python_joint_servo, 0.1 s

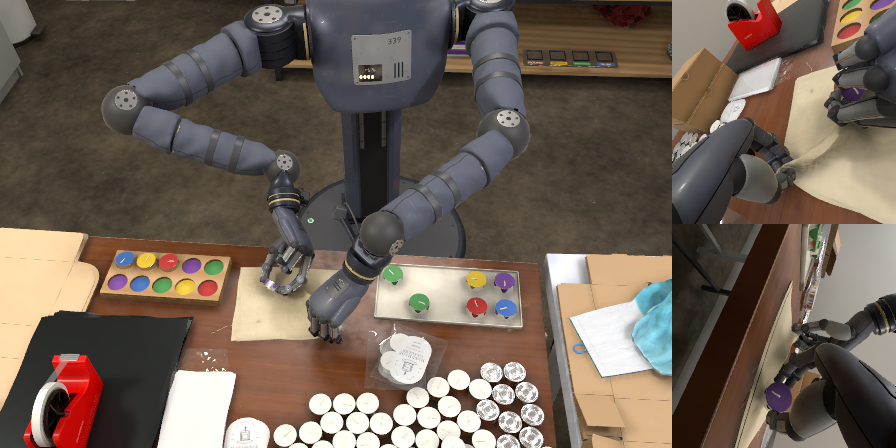R joints 88 61 -117 133 -1 -71 34, 521 -260 27, 63 -58 -52, 68 73 0, 32, tips 14 21 125, 24 68 126, 6 68 125, -10 41 60, -21 41 55. L joints 82 -4 -87 52 86 -51 -8, 618 -167 16, 0 0 -100, -47 88 0, 0, tips 16 -42 122, 21 -58 125, 4 -56 125, -13 -53 121, -28 -54 109. Torso joints 516. Base. Camera 1263 -165 1032, -66 2 -76, 10 99 -5
right.servo_j([1.543, 1.058, -2.044, 2.322, -0.018, -1.245, 0.593])
right.gripper.move(0.032)
right.move_thumb(0.014, 0.021, 0.125)
right.move_index(0.024, 0.068, 0.126)
right.move_middle(0.006, 0.068, 0.125)
right.move_ring(-0.010, 0.041, 0.060)
right.move_little(-0.021, 0.041, 0.055)
left.servo_j([1.436, -0.074, -1.518, 0.911, 1.505, -0.895, -0.131])
left.gripper.move(0.000)
left.move_thumb(0.016, -0.042, 0.122)
left.move_index(0.021, -0.058, 0.125)
left.move_middle(0.004, -0.056, 0.125)
left.move_ring(-0.013, -0.053, 0.121)
left.move_little(-0.028, -0.054, 0.109)
torso.move(0.516)
base.move(0.000, 0.000, 0.000)

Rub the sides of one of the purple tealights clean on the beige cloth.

right.servo_j([1.565, 1.282, -2.099, 2.422, -0.066, -1.128, 0.554])
right.gripper.move(0.017)
right.move_thumb(0.015, 0.026, 0.124)
right.move_index(0.023, 0.063, 0.125)
right.move_middle(0.006, 0.067, 0.125)
right.move_ring(-0.010, 0.041, 0.062)
right.move_little(-0.021, 0.040, 0.056)
left.servo_j([1.433, -0.077, -1.520, 0.908, 1.503, -0.892, -0.131])
left.move_thumb(0.017, -0.053, 0.118)
left.move_index(0.020, -0.050, 0.122)
left.move_middle(0.004, -0.052, 0.123)
left.move_ring(-0.013, -0.052, 0.121)
torso.move(0.518)
